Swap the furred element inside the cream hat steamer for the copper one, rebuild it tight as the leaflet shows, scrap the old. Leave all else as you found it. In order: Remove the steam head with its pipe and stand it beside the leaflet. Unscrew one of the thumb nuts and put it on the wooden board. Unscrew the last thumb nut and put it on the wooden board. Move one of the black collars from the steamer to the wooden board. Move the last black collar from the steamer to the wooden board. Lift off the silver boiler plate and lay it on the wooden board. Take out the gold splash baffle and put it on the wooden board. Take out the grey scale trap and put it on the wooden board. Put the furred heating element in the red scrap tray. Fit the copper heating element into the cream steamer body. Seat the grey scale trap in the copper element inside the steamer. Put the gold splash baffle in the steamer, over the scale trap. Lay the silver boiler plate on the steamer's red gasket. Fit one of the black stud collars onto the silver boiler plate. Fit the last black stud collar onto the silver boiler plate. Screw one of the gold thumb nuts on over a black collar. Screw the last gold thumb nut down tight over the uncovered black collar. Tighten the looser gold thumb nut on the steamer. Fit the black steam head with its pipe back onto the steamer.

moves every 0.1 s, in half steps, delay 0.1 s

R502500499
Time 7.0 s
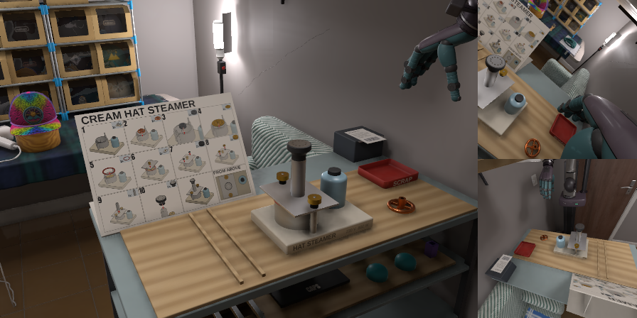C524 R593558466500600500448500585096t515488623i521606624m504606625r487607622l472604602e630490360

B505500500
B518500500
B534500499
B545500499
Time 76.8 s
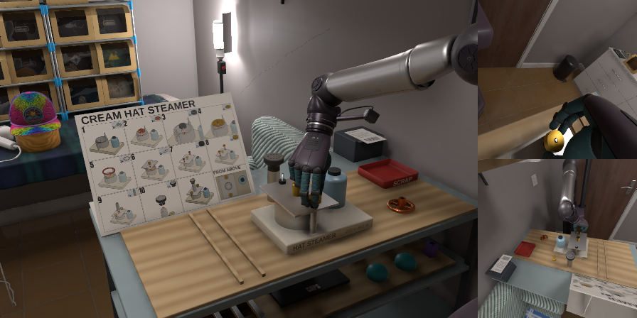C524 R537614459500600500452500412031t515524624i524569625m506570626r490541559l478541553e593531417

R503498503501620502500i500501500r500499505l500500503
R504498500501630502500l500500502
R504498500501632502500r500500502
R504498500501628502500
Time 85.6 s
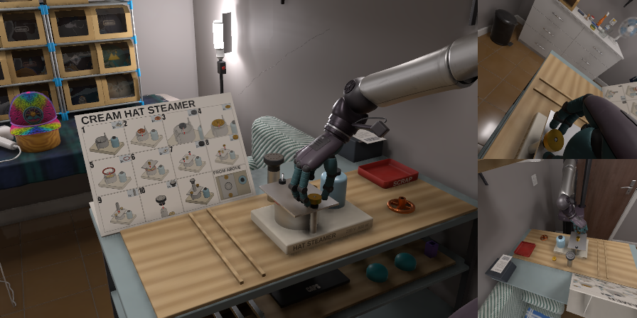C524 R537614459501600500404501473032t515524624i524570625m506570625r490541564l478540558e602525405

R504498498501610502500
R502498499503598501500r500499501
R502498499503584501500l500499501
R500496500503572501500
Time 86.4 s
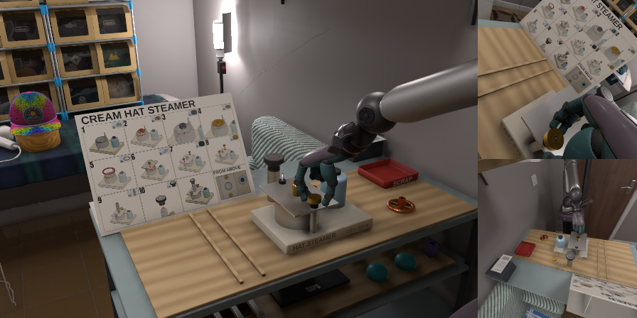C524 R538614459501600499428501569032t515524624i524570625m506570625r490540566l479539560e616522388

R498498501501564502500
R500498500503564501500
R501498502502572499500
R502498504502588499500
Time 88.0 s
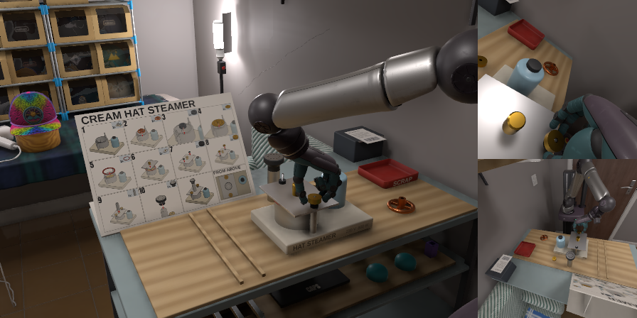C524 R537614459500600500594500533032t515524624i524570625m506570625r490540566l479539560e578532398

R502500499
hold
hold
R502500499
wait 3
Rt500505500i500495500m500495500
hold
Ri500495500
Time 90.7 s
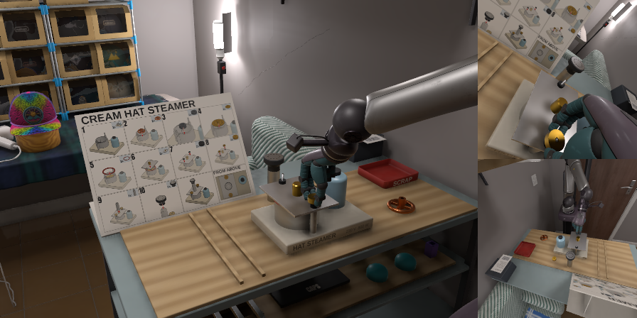C524 R537614459501600499466501594021t515529624i524564625m507566625r490541557l479541552e612522389

R505498502501434502500i499492498r500502499l500501499
R505498502501436502500
R503498503501438502500t500515496i499493498m499492497
R503498503500440500500t500516495i498492498
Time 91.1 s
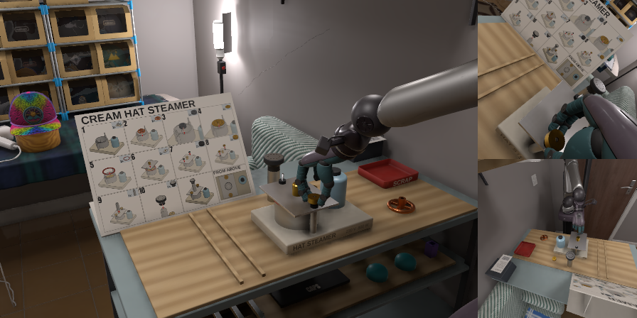C524 R537614459501600500432501574021t515529624i524564625m507566625r490543556l478542551e616522387

R503498503500440500500m499491497
R503498503498434501500
R503498503499424503500m500492497
R502498504499414503500
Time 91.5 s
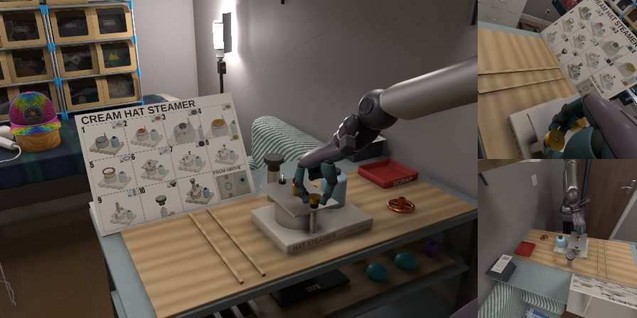C524 R537614459501600500410501544021t516529624i523565625m506566625r490543556l478542550e614522389

R502498504499402503500
R502498504498388501500
R502498504498376501500
R501498502498370501500
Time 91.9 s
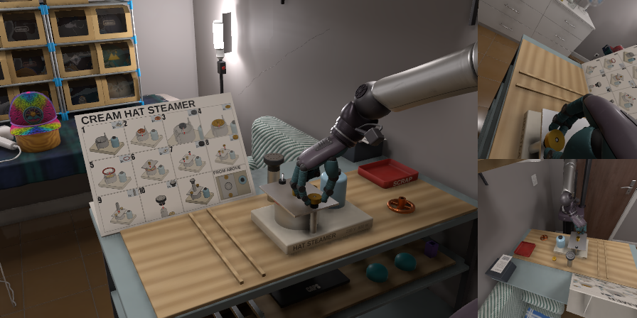C524 R538614459501600501401501487021t516529624i523565625m506566625r490543556l478542550e607523397

R501498502496368502500e429538593
R501498502496368502500
R501498502496394500500
R501498502497436499500t498517495i499492497
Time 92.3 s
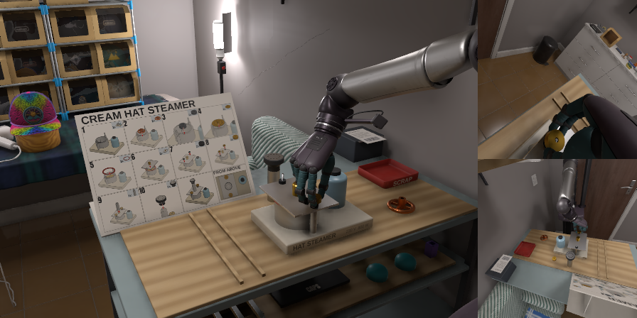C524 R538614459500600501438501422021t516529624i523565625m506565625r490543556l478542550e596529412

hold
hold
hold
R502498499500500500500
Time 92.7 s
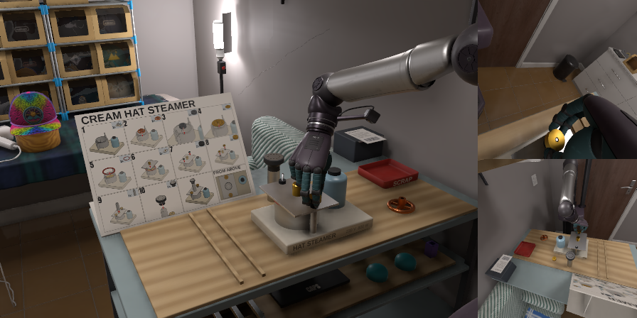C524 R538614459500600500454500411021t516529624i524565625m506566625r490543556l478542550e593531417

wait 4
Rt499509498i500496499m500496499
Rt500501500i500499500m500499500
Rt500498500i500502500m500502500
Rt500497500i500504500m500504500
hold
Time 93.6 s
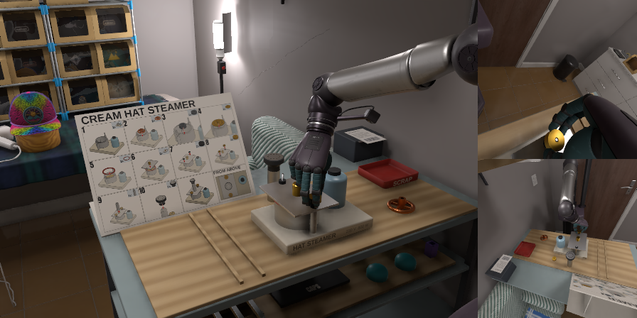C524 R538614459500600500454500411024t516527624i524566625m506567625r490543556l478542550e593531417

Rm500501500
Rt500499500r500499502l500499501
Rt500499500r500497503l501498505
R502500499500520500500t499498500m500501500r500498506l500499504
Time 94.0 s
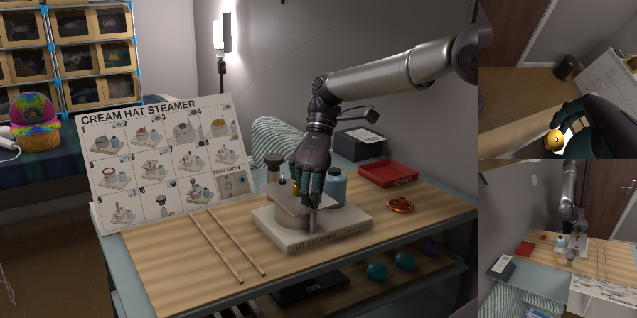C524 R538614459500600500454500411029t516525624i524569625m506569625r490542557l478541551e593531417

R502498499500560500500i499501500m500501500r500499504l501498504
R502498499500598500500l500499504
R504496498500620500500i500501500r500500502l501499504
R504498498500630500500r500500502
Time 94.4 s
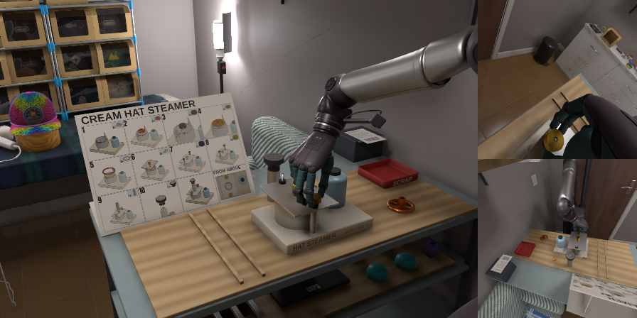C524 R537614459501600500419501441031t515524624i523570625m506570625r490540562l478539557e599527409

R502498499501632502500r500500502
R502498499501626502500r500500502l500500501
R504498498501612502500r500500502
R504498498503600501500r500500502
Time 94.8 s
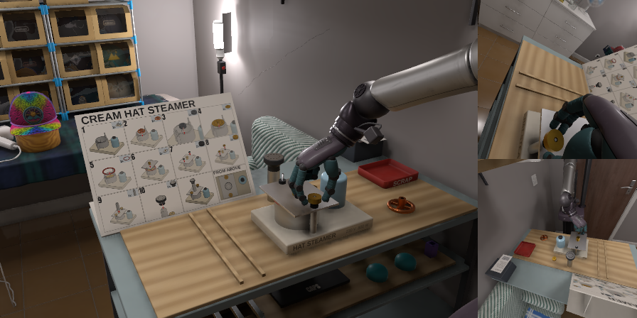C524 R537614459501600499400501504032t515524624i524570625m506570625r490540564l479539559e607523398

R501498497503588501500
R499498498503578501500
R499496498503568501500
R500496500503562501500
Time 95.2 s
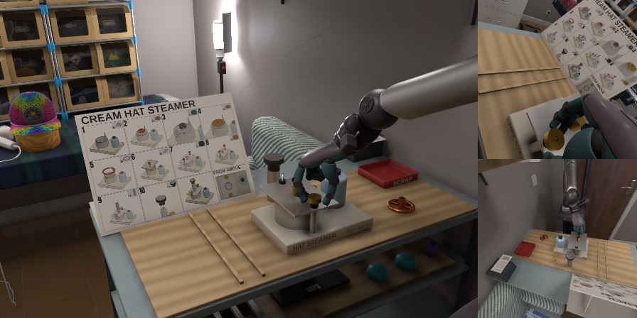C524 R538615459501600499415501553032t515524624i524570625m506570625r490540566l479539559e614522389

R499498498501562502500
R499498498501562502500
R500498500500564500500
R501498502502564499500
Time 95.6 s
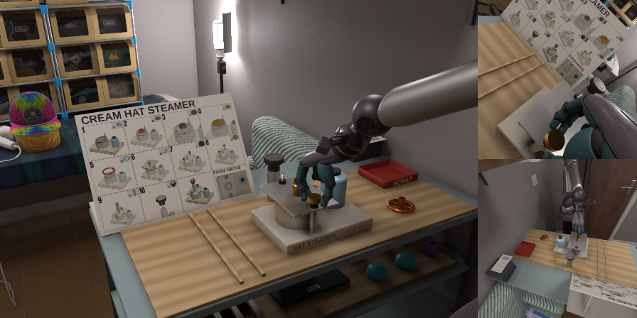C524 R537614459500600499439501580032t515524624i524570625m506570625r490540566l479539559e616522387

R501498502502568499500
R501498502503584501500
R501498502501600502500
R501498502503614501500
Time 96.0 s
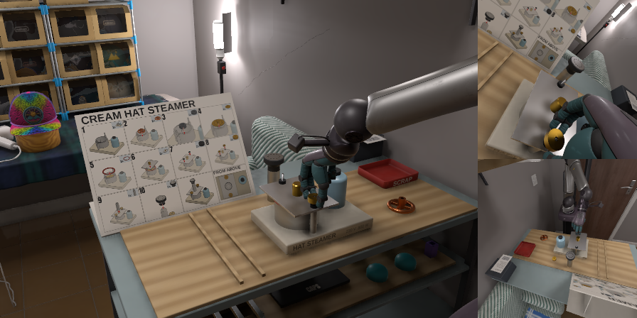C524 R537614459500600499479501598032t515524624i524570625m506570625r490540566l479539559e613522389

R501498502502624499500e397518518
R500498500501630497500
R499498498499632498500
R501500497500632500500
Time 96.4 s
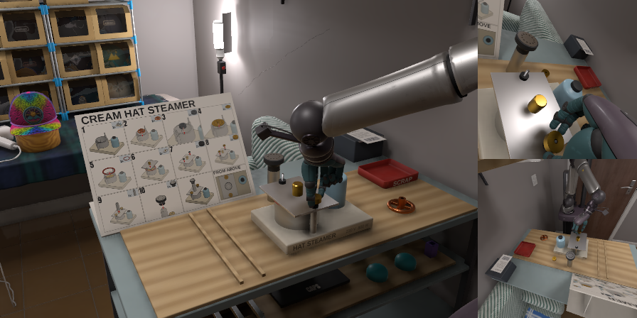C524 R537614459500600500549500587032t515524624i524570625m506570625r490540566l479539559e598524392

R502500499500630500500
R501502497497596499500
R501500497497554499500
hold
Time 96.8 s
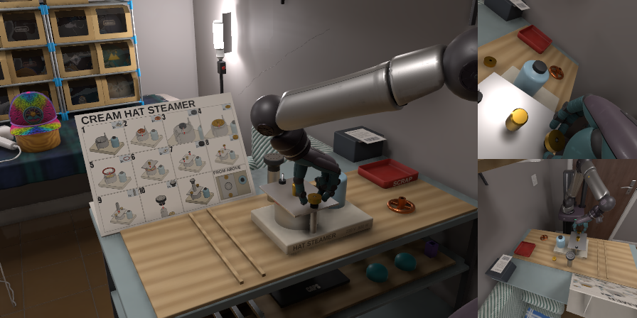C524 R537614459500600501593499538032t515524624i524570625m506570625r490540566l479539559e580531397

R504498498498506501500
hold
hold
Rt500505500i500496500m500495500
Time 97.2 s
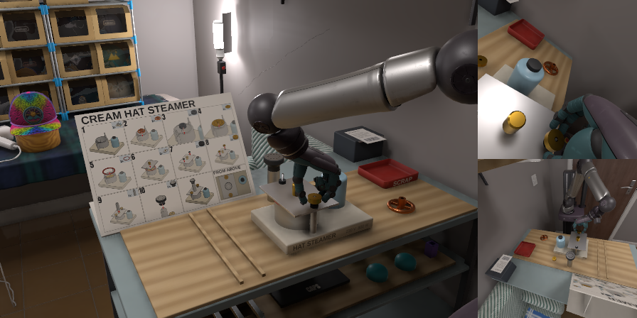C524 R537614459500600500594500533032t515524624i524570625m506570625r490540566l479539559e578532398

hold
Ri500496500m500495500
Rt500504500i500496500m500501500
Rt500499500i500498500m500501500
R502500499t501506499m500496499
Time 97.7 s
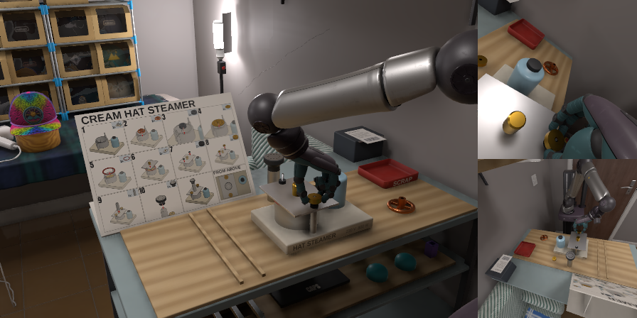C524 R537614459500600500594500533025t515527625i524566625m506568626r490540566l479539559e578532398

Rt501512497i499495499m500492498r500500497l501500498
Rt501511497m500493498
R504500498500484500500t501512496i499494498l501500497
R504500498500444500500t501511497m500493498r500500497l501500497
R504498498501404502500
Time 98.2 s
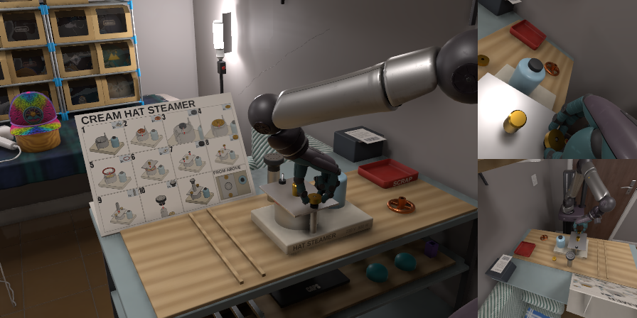C524 R537614459500600500593500538022t515529624i524565625m506566625r490540563l479539557e578532398

R504498498501380502500t500512497r500500497l500500498
R504498498500372500500t500512497m500494498r500500497l500500498
R504498498500370500500t500514496l500500498
R504498498500370500500t501516495i499494498m499493497r500501497l500501498
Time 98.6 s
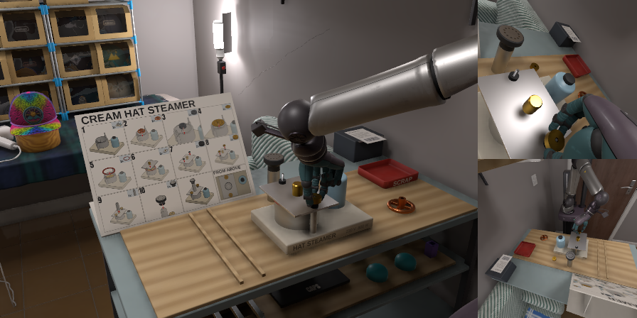C524 R537614459500600499548501588022t515528624i524565625m506566625r491540559l479539554e593526393

R504498498501374502500t501518495i499493498m499492497
R504498500501382502500l500501499
R504498500501400502500m500492497r499501499l500501499
R504498500501416502500t500517495
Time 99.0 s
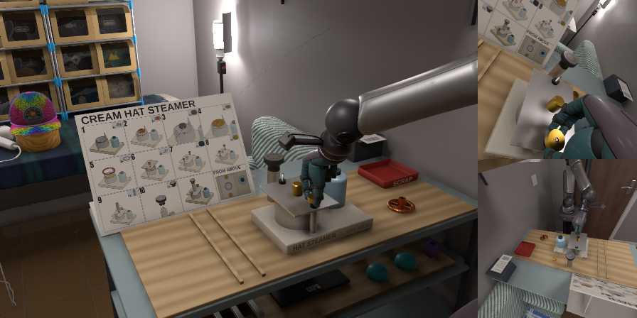C524 R537614459501600499476501597021t516529624i524565625m506566625r491541557l479540552e610522389

R504500500501428502500
R504500500501434502500r500501499l500501499
R505498502501438502500
R505498502501438502500
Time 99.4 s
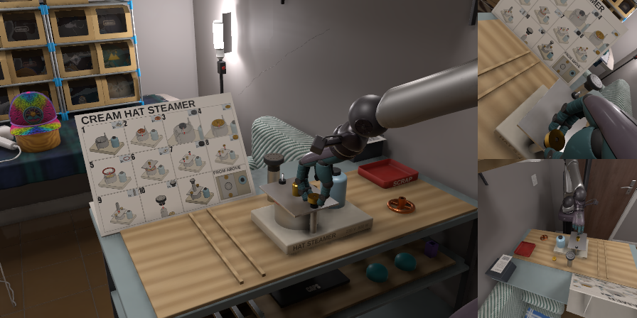C524 R537614459501600499437501578021t515529624i524565625m506566625r490542556l478541551e616522387

R503498503501438502500
R503500503501438502500
R503500503500432500500
R503498503498422501500
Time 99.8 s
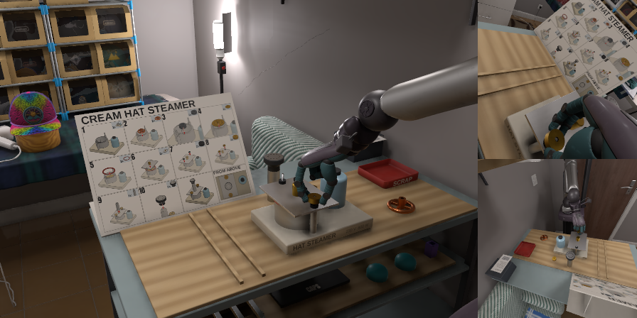C524 R538614459501600500414500551021t516529624i524565625m506566625r490542556l478542551e615522388

R501498502498412501500
R501498502499396503500
R501498502499382503500
R501498502499372503500
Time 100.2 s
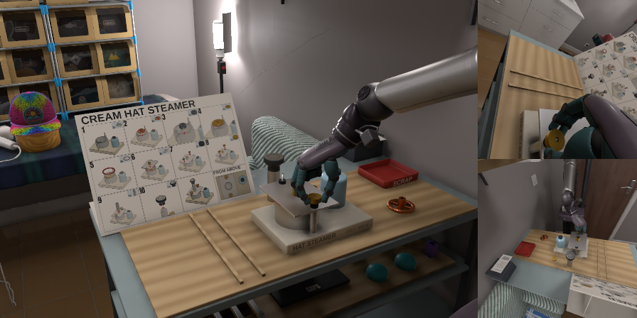C524 R538614459501600501400501500021t516529624i524565625m506566625r490542556l478542551e609523395

R501498502498368501500
R501498502498368501500e428540592
R501498502497372499500
R501498502497406499500t498517495r500501500
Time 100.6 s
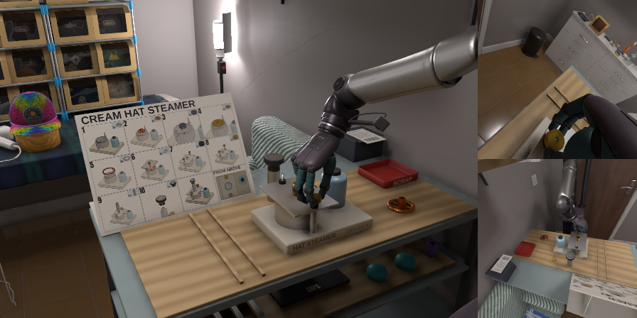C524 R538614459500600501428501430022t516529624i524565625m506566625r490542556l478542551e598527410

R502498499497448499500
R502498499
hold
hold
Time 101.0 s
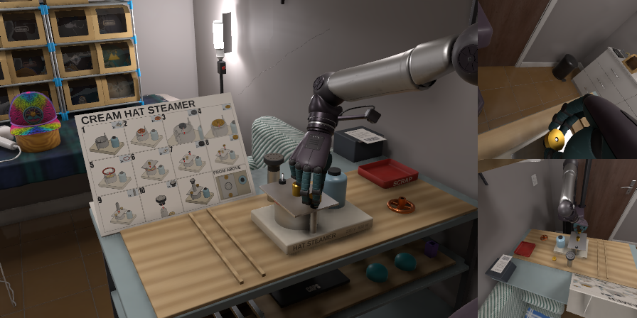C524 R538614459499600501453500412022t515529624i524565625m506566625r490543556l478542551e593531417

Rt499513496i499494498m500493498
Rt499505498i499498499m500497499
Rt500499500i500501500m500501500
Rt500497500i500503500m500503500
Rt500497500i500503500m500503500
hold
R504498498499504498500t500498500r500499501l500500501
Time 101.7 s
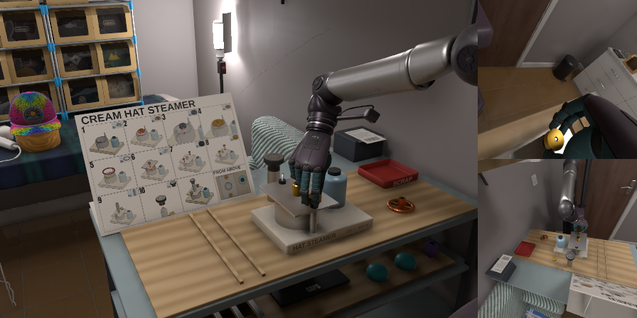C524 R537614460500600500454500411027t515526624i524568625m506569625r490543556l478542551e592532417

R504498498500538500500r500498504l500499504
R504498498500580500500r500499503l500499503
R504498498500614500500i500501501r500499507l501498505
R504498498500628500500r500499505l500499503
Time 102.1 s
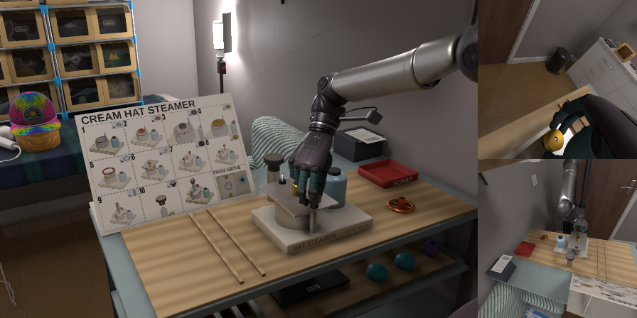C524 R537614459500600500438500422030t515524624i524569625m506570625r490541559l478541554e595530414

R503498497501632502500r500500504l500500503
R504498498501630502500r500500502l500500502
R504498498501620502500r500500502
R502498499501606502500
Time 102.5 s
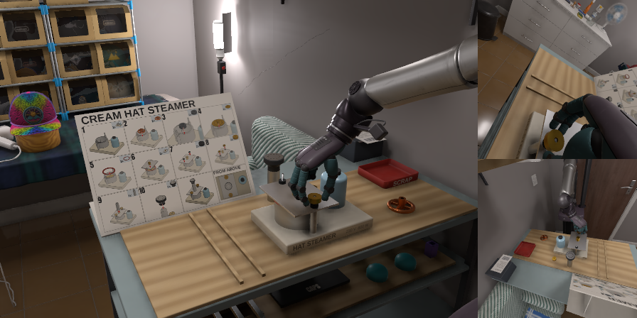C524 R537614459501600500401501486031t515524624i524570626m506570625r490541564l478540557e605524399

R502498499503596501500l501500501
R502498499503582501500
R502498499503572501500
R499498498501564502500l500499501
